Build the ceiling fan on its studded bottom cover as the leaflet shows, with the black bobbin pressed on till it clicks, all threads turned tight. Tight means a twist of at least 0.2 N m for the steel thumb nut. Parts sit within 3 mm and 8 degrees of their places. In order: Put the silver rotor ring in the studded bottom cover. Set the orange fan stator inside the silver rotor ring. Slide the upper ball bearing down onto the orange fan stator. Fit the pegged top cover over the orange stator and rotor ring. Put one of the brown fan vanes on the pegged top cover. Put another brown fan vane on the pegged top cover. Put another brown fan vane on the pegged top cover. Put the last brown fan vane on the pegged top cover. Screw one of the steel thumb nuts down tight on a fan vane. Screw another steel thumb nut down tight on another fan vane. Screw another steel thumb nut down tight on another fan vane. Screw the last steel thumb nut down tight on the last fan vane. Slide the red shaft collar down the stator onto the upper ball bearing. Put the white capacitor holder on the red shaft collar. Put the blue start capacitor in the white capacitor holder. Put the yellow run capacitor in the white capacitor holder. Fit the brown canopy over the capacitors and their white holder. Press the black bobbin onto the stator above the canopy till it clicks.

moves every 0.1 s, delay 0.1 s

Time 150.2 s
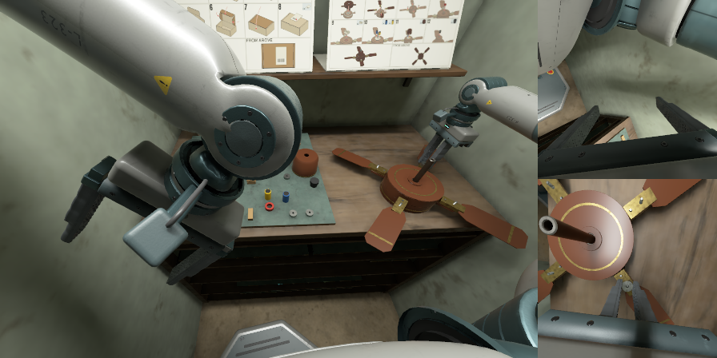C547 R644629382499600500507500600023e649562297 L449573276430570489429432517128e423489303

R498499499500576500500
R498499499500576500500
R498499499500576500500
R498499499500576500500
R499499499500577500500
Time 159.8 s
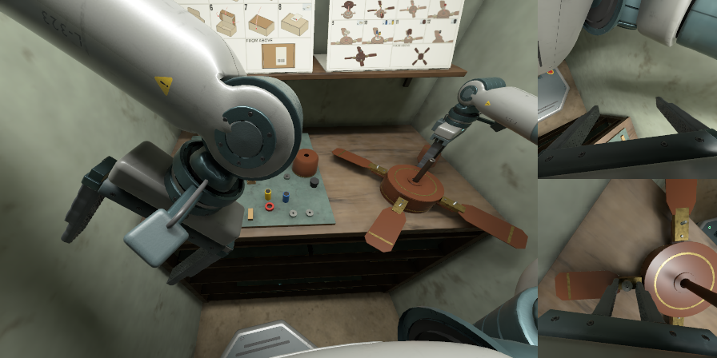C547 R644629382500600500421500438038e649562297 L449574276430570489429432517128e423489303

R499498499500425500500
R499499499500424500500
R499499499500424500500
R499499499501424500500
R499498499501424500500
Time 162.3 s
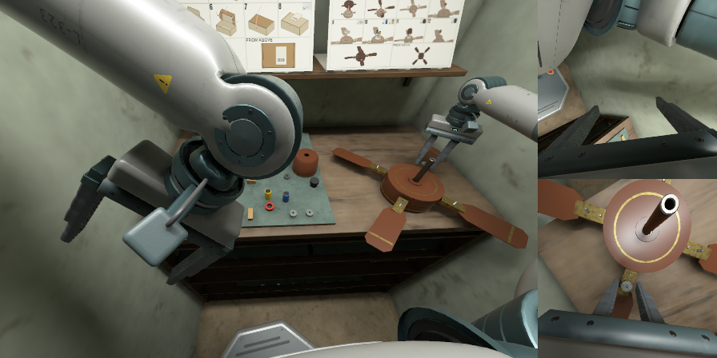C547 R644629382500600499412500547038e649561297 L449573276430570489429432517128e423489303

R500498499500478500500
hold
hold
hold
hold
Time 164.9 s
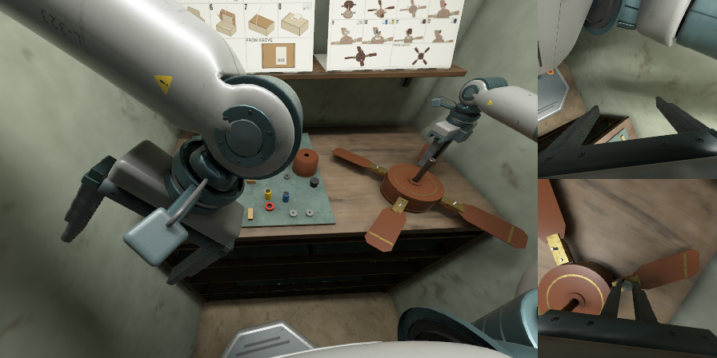C547 R644629382500600501597500526024e650561296 L449573276430570489429432517128e423489303

R499499499500577500500
R499499499500576500500e498500504
R499499499500576500500
R499499499500576500500
R499499499500577500500
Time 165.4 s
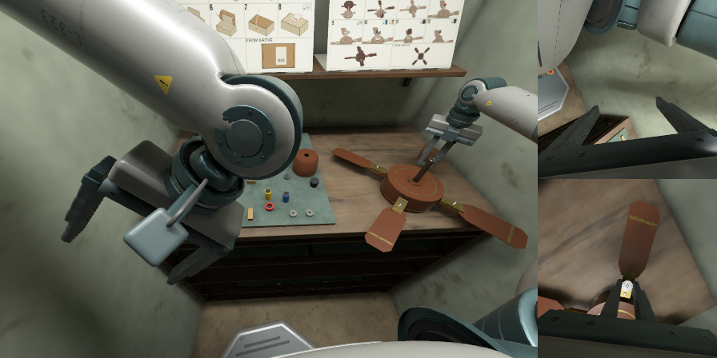C547 R644629382500600500571500430024e650562296 L449573276430570489429432517128e423489303

R499499499500577500500
R499499498500577500500e499499502
R499499498500576500500
R499499498500576500500
R499499499500572500500
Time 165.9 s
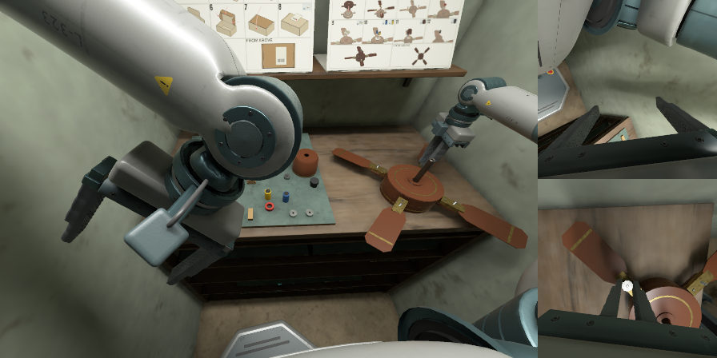C547 R644629382501600500486500401024e649562297 L449574276430570489429432517128e423489303

R499499499500565500500
R499499499500549500514
R499499499500530500500
hold
hold
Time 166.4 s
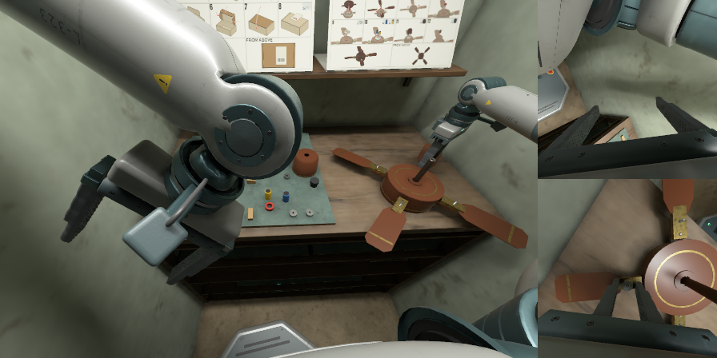C547 R644629382500600500415500447037e649562297 L449573276430570489429432517128e423489303

R499498498500489500500
R499498498500466500500
R499498498500445500500
R499499499500431500500
R499499499500426500500e499499501
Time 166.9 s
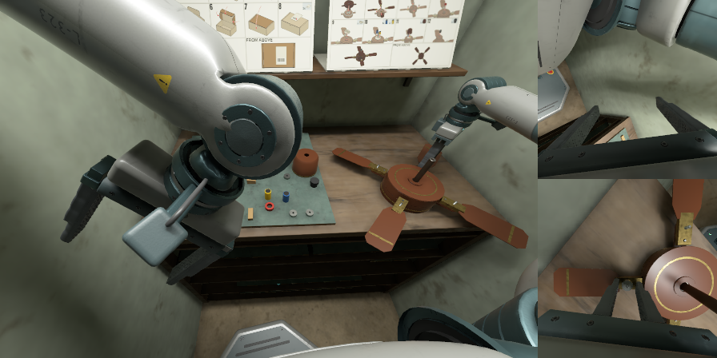C547 R644629382500600499427500432038e649562297 L449573276430570489429432517128e423489303

R499499499500424500500
R499498499501424500500
R499498499501424500500
R499498499501424500500
R499498499500424500500
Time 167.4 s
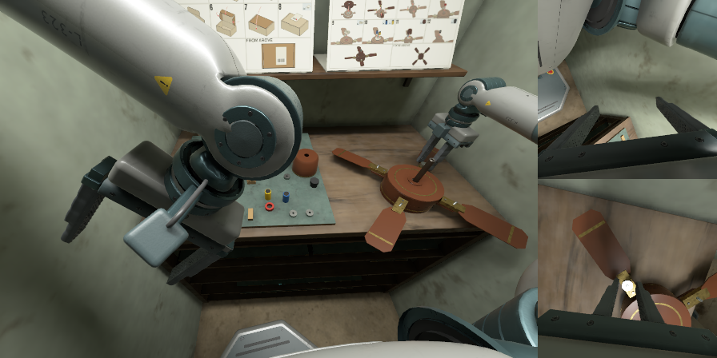C547 R644629382500600500509500400038e650562296 L449574276430570489429432517128e423489303

R499498499500424500500e499498502
R499498499500424500500
R499498499500424500500
R499498499501424500500
R499499498500423500500
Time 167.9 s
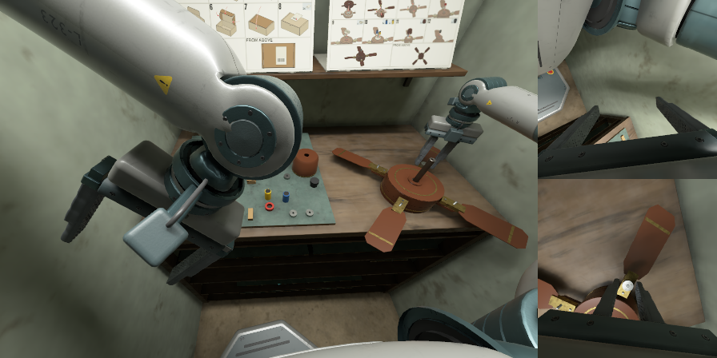C547 R644629382500600500594500466038e650561296 L449573276430570489429432517128e423489303

R499499499500423500500
R499498499500423500500
R499498499500424500500
R499498499500424500500e498498504
R499498498500424500500
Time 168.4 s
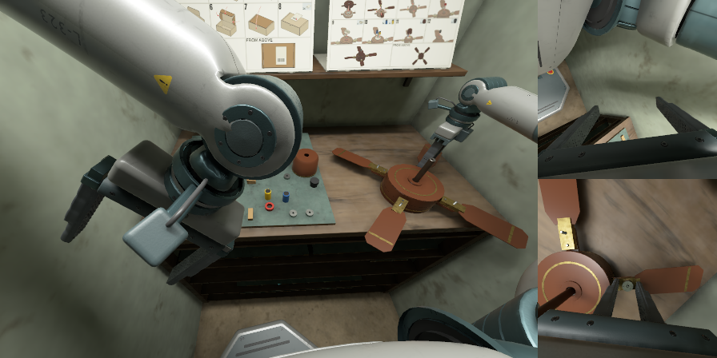C547 R644629382500600500577500564038e650562296 L449573276430570489429432517128e423489303

R499498498500424500500
R500498499500424500500
R500499499500424500500
R500498499500424500500
R499498499500424500500
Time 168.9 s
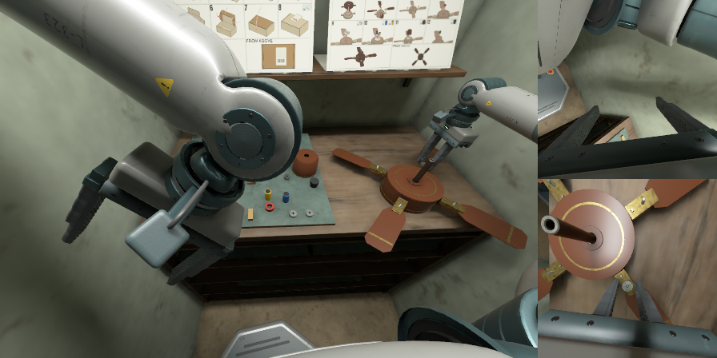C547 R644629382500600500485500599038e649562297 L449574276430570489429432517128e423489303

R499498498500424500500
R499499498500428500500
R499499498500435500500
R499499498500451500500e499498503
R499498499500470500500
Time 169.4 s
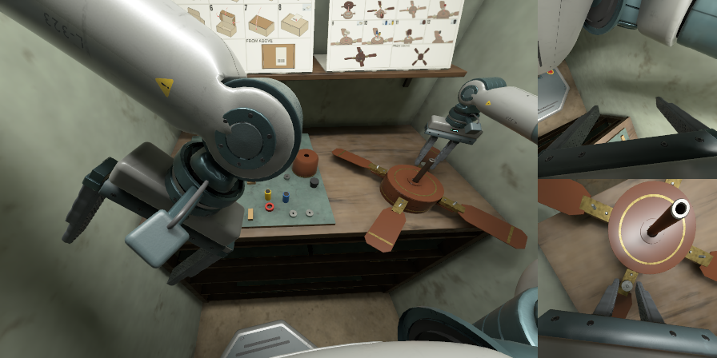C547 R644629382500600500409500541038e649562297 L449574276430570489429432517128e423489303

hold
R499498499500495500500
hold
hold
hold
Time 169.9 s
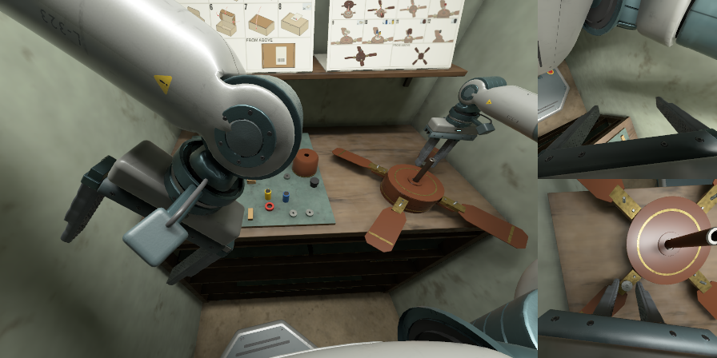C547 R644629382500600499401500515038e649561297 L449573276430570489429432517128e423489303

R499498499500500500462
hold
hold
R499498499
R499498499500504500500
R499498499500522500500
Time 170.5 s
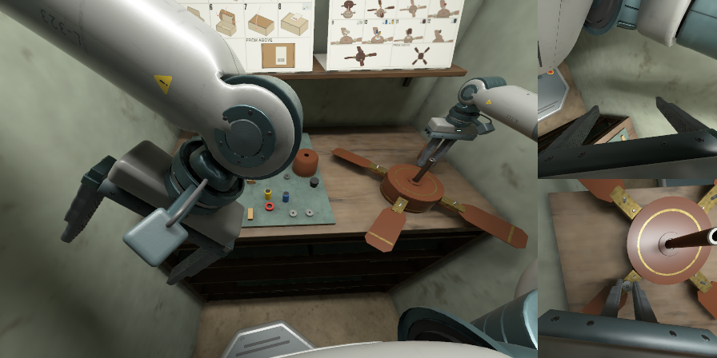C547 R644629382500600499401500515023e649561297 L449573276430570489429432517128e423489303

R499498499500543500500
R499498499500560500500
R499498499500568500500
R499498499500571500500
R499498499500572499500
